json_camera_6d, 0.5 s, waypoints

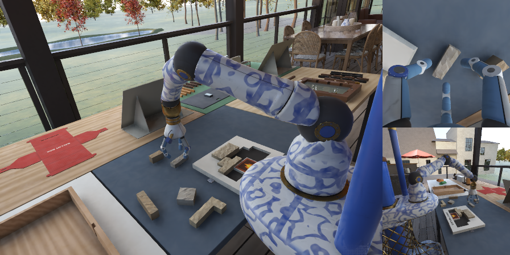R -57 110 1005, 10 89 45, -75 -23 62, 65, tips 0 -41 146, 35 20 146, -34 20 146. Base. Camera 600, -10 -88 -46
{"arm": {"position": [-0.057, 0.110, 1.005], "rotation": [-0.653, 0.399, -0.643, -0.751, -0.230, 0.619], "gripper": 0.065, "thumb": [0.000, -0.041, 0.146], "index": [0.035, 0.020, 0.146], "middle": [-0.034, 0.020, 0.146]}, "base": [0.000, 0.000, 0.000]}

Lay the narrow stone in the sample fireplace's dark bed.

{"arm": {"position": [-0.056, 0.122, 1.010], "rotation": [-0.653, 0.398, -0.644, -0.751, -0.233, 0.618], "gripper": 0.059, "thumb": [0.000, -0.037, 0.146], "index": [0.032, 0.018, 0.146], "middle": [-0.031, 0.018, 0.146]}, "base": [0.000, 0.000, 0.000]}
